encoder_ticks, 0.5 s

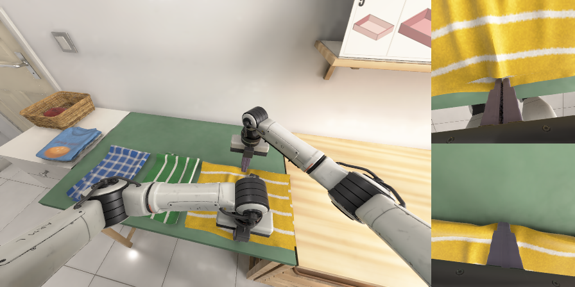R joints 55 14 -54 68 -132 97 51, 547 -120 794, 1 -1 -100, -20 -98 0, 0. L joints 54 2 -84 101 -125 100 83, 292 -68 794, 0 0 -100, -20 -98 0, 2. Torso joints 368. Base. Head 0 45. Camera 150 1 1339, 71 0 -71, 0 -100 0
2672,2206,1433,2819,546,3155,2633,0,2658,2065,1089,3201,624,3189,2995,2,368,0,0,2048,2049,2561

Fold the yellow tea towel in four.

2674,2213,1433,2839,547,3163,2641,0,2662,2064,1095,3210,633,3199,3002,1,367,0,0,2048,2049,2560
